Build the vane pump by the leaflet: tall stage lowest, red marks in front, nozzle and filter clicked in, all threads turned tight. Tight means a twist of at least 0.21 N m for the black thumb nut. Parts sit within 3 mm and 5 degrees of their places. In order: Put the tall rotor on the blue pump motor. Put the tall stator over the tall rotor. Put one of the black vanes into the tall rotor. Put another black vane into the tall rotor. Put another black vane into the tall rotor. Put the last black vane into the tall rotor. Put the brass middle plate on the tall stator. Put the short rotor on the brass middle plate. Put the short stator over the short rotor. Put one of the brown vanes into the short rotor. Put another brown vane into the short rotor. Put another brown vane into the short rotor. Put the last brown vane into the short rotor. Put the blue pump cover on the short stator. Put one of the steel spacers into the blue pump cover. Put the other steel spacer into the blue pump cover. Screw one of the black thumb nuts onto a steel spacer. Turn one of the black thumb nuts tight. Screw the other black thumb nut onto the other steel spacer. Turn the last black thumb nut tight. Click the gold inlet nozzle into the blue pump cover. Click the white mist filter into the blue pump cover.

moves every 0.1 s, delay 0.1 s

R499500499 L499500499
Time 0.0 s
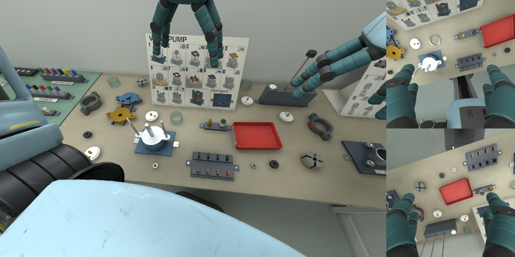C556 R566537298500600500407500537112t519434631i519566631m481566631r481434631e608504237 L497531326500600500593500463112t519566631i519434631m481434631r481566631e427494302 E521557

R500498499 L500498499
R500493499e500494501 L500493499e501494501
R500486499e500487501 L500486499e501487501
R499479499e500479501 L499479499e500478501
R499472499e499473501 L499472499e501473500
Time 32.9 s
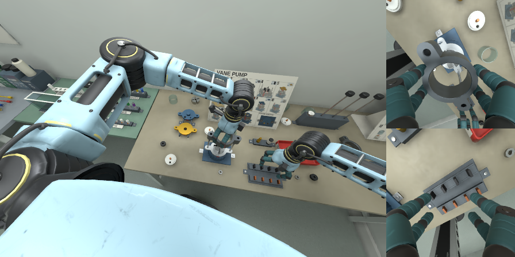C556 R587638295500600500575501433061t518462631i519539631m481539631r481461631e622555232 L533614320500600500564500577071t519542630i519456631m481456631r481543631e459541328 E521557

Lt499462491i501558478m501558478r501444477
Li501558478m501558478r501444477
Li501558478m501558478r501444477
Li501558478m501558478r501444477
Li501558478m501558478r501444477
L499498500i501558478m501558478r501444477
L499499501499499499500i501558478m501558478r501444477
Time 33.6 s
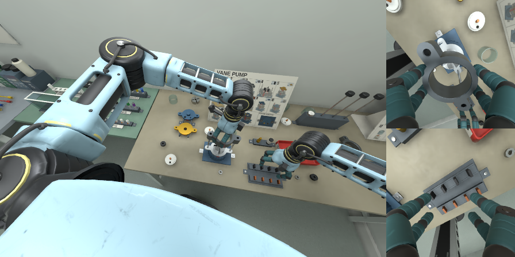C556 R587638295500600500575501433061t518462631i519539631m481539631r481461631e622555232 L533614321500600500564500577071t519542630i519456631m481456631r481543631e458541328 E521557

L499501502i501558478m501558478r501444477
L499503502i501558478m501558478r501444477
L498504501i502558478m502558478r502444477
L498505500i502558478m502558478r502444477
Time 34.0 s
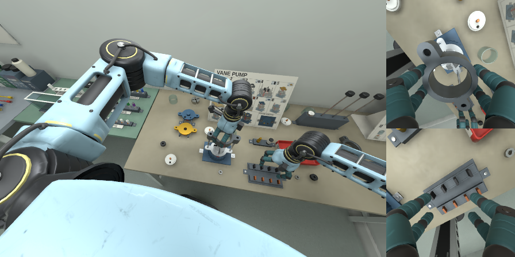C556 R587638295500600500575501433061t518462631i519539631m481539631r481461631e622555232 L533615321500600499563500577071t519542630i519456631m481456631r481543631e458542329 E521557

L498506499i502558478m502558478r502444477e502502500
L499507499i502558478m502558478r502444477e505501499
L499510498i502558478m502558478r502444477
L499513499i502558478m502558478r502444477
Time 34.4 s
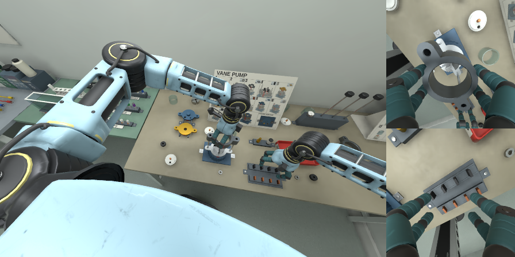C556 R587638295500600500575501433061t518462631i519539631m481539631r481461631e622555232 L533618322500600499563500577071t519542630i519456631m481456631r481543631e459543329 E521557

L499516499i502558478m502558478r502444477
L499521499i502558478m502558478r502444477
L498526499i502558478m502557478r502444477
L498531499i502558478m502557478r502444477
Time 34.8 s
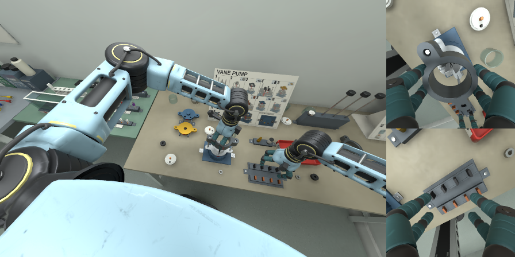C556 R587637295500600500575501433061t518462631i519539631m481539631r481461631e623555232 L533623321500600499563500577071t519542630i519456631m481456631r481543631e460544328 E521557

L498531499i502558478m502558478r502444477
L498530499i502558478m502557478r502444477
L499526499i502558478m502557478r502444477
L499521499i502558478m502557478r502444477
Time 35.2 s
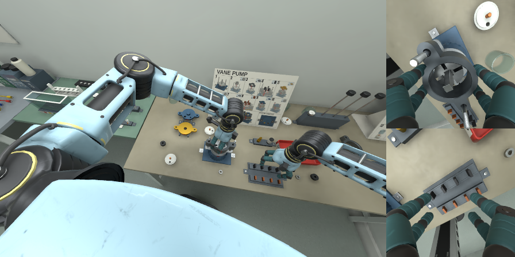C556 R587637295500600500575501433061t518462631i519539631m481539631r481461631e623555232 L533633322500600499563500577071t519542630i519456631m481456631r481543631e461549328 E521557

L499516499i502558478m502557478r502444477
L498511499i502558478m502557478r502444477
L498506499i502558478m502557478r502444477
Li502558478m502557478r502444477
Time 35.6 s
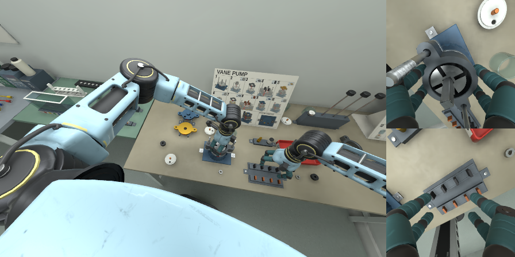C556 R587637295500600500575501433061t518462631i519539631m481539631r481461631e623555232 L533639321500600499564500577071t519542630i519456631m481456631r481543631e462552327 E521557

Li502558478m502557478r502444477
Li502558478m502557478r502444477
Li502558478m502557478r502444477
Li502558478m502557478r502444477
Li502558478m502557478r502444477
R498500499500499500500t500512500i500488500m500488500r500512500 L499500499t499480498i501532495m501532495r501468494
R496501499500498500500 Lt500499500i500499500m500499500r500499500
R495502500500496500500t500512500i500488500m500488500r500512500 L499499499t500502500i500498500m500498500r500502500
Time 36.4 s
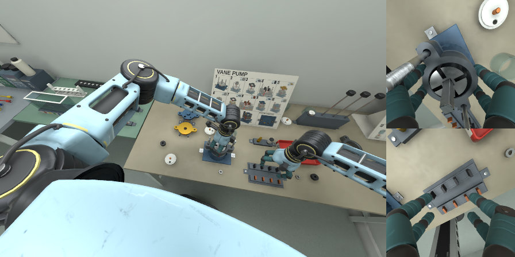C556 R587637295500600500575501434052t518467631i519535631m481535631r481466631e623555232 L533640322501600499563500577071t519543630i519455631m481456631r481543631e463553327 E521557

R493504500500494499500t500512500i500488500m500488500r500512500 Lt500504500i500496500m500496500r500504500
R493505501500492499500t500512500i500488500m500488500r500512500 L499494499t500510500i500492500m500492500r500509500
R491506500500490500500t500502500i500494500m500494500r500505500 L499486499t499510500i500492500m500492500r500509500
R491506501500488500500t500509497i500485496m500485496r500515496 L499473499t499506500i500496500m500496500r500506500
